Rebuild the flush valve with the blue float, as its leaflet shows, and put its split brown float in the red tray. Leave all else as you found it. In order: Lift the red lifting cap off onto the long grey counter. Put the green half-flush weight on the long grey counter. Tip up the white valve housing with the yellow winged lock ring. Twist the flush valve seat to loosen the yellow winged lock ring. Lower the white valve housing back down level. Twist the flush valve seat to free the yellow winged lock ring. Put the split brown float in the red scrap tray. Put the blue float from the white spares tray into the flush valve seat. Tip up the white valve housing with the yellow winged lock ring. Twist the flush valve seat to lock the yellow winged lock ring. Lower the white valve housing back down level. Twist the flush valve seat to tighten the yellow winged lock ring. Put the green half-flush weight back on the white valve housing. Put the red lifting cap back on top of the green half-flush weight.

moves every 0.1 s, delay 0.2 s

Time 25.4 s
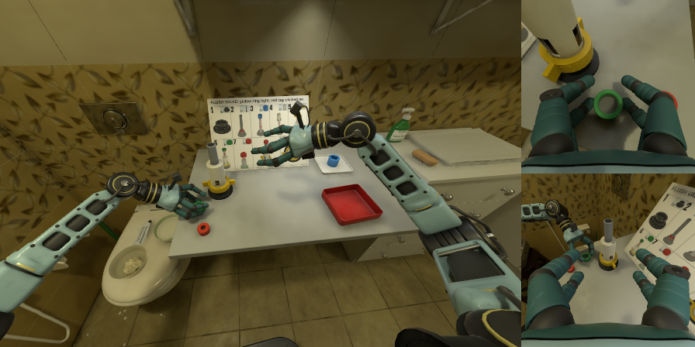C542 R507565351415541532535500594074t519454631i519545631m481546631r481454631e602584289 L452618344572564527536500407035t519525632i519474631m481473631r481528631e392585255 E489541

hold
Lr500487497
Lt500506500i500494500m500507498r500492498
Lt500516500i500484500m500495499r500504499
Li500485500m500493499r500507499
Lm500491499r500509499
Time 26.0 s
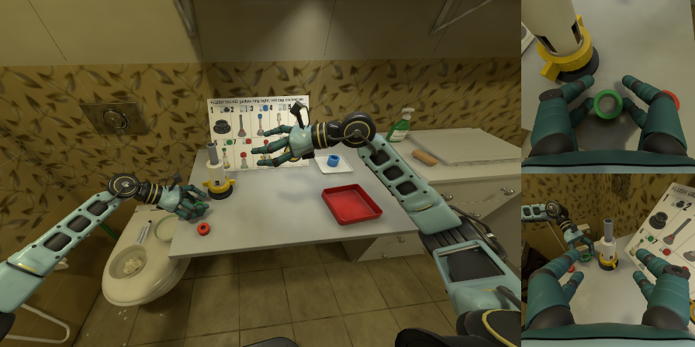C542 R507565351415541532535500594074t519454631i519545631m481546631r481454631e601584290 L452618344572564527536500407045t519531632i519470631m481472631r481528631e392585255 E489541

Lm500490500r500509500
Lr500508501
Lm500495501
Lm500497501
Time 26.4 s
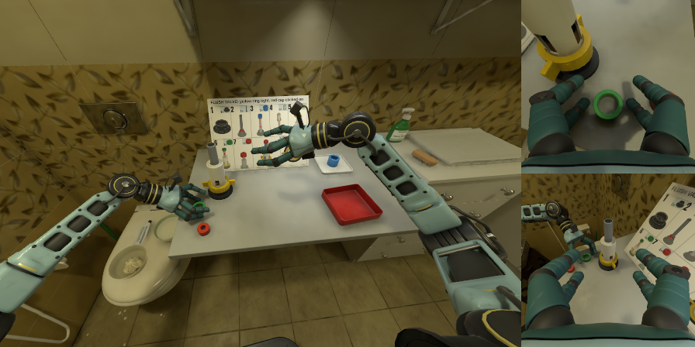C542 R507565351415541532535500594074t519454631i519545631m481546631r481454631e602584290 L452618344572564527536500407065t519541632i519459631m481462630r481537631e392585255 E489541

L500497499r500502500
L498487499501499499500m500499500
L497475499502496498500e492491496
L495470502504491494500e489492489
L494473504507486490500
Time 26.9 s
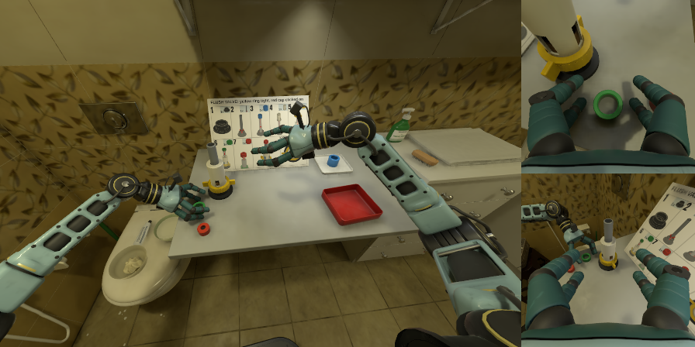C543 R507565351415541532535500594074t519454631i519545631m481546631r481454631e602584289 L452615344572564528537500407066t519541632i519459631m481459631r481541631e391584255 E489541

L494480507509482486500
L494488509510480485500
L495493510510479484500
L496496510510479485500
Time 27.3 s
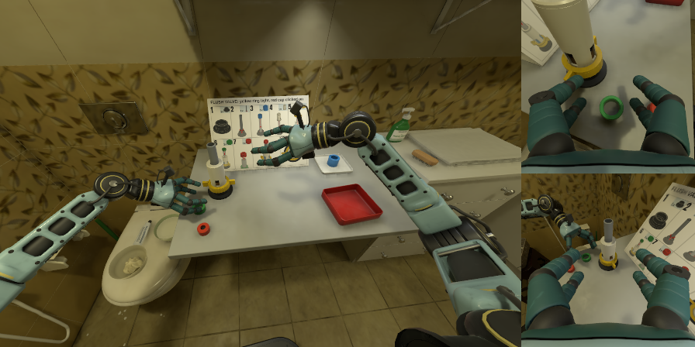C542 R507565351414541532535500594074t519454631i519545631m481546631r481454631e601584290 L451608346573555542549502413066t519541632i519459631m481459631r481541631e388583249 E489541

L497498508509483487500
L498499506507487490500
L498499503505492494500
L499499501503495496500
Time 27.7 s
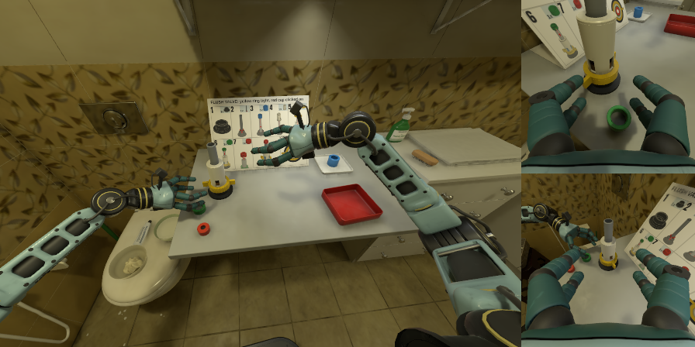C542 R507565351414541532535500594074t519454631i519545631m481546631r481454631e602584290 L449607350569539561566501425066t519541632i519459631m481459631r481541631e387586243 E489541

hold
hold
hold
hold
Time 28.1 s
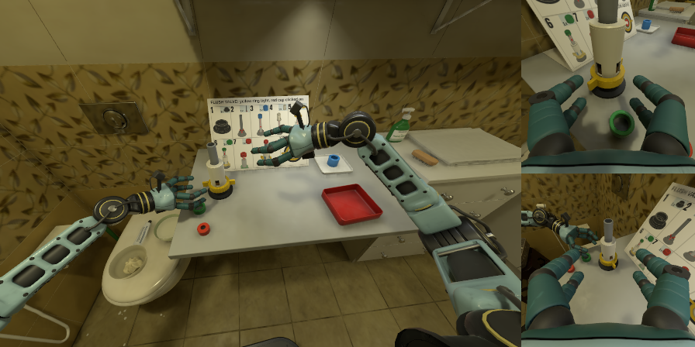C542 R507565351415541532535500594074t519454631i519545631m481546631r481454631e601584290 L449607351567534566570500429066t519541632i519459631m481459631r481541631e387587242 E489541

L508505507t500506500i500493500m500494500r500506500
L515510515t500517500i500483500m500483500r500517500
L523511523
L526508525499500501500
L527504526
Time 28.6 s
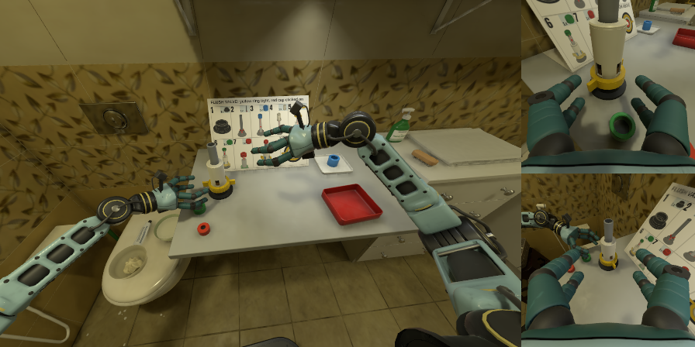C542 R507565351415541532535500594074t519454631i519545631m481546631r481454631e602584290 L451608353567533566570500429085t519551632i519450632m481450632r481550632e390589246 E489541

L527501525
L524500522
L520499519
L514499513
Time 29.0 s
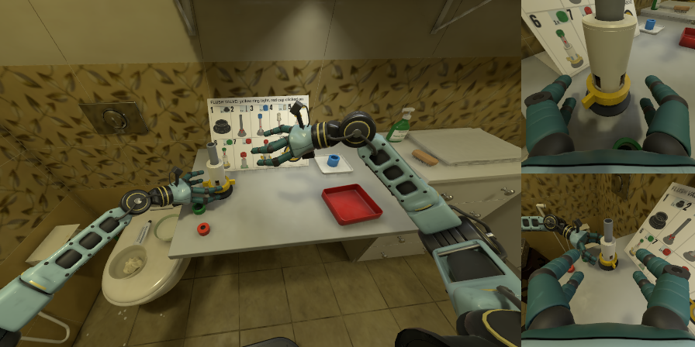C542 R507565351415541532535500594074t519454631i519545631m481546631r481454631e601584290 L460610362567535566570500428099t519558632i519442631m481442631r481558631e396591254 E489541

L509499508
hold
hold
hold
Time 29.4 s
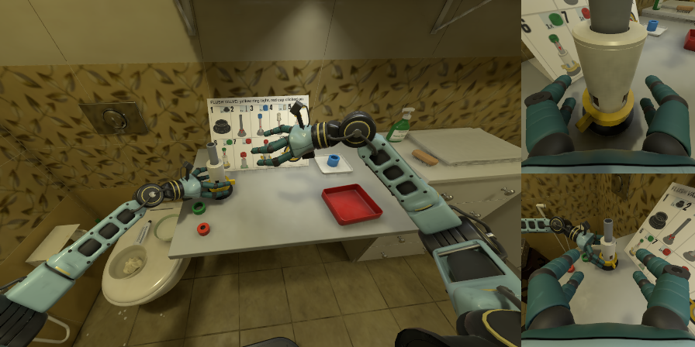C543 R507565350415541532535500594074t519454631i519545631m481546631r481454631e601584289 L464610366567535566570500429099t519558632i519442631m481442631r481558631e399591258 E489541

hold
R499500499491504505500t500494500i500507500m500506500r500494500 Lt500495500i500505500m500506500r500495500
R498501500482508510500t500484500i500517500m500516500r500484500 Lt500489500i500511500m500512500r500489500
R497501500474512514500r500484500 Li500511500m500512500r500489500
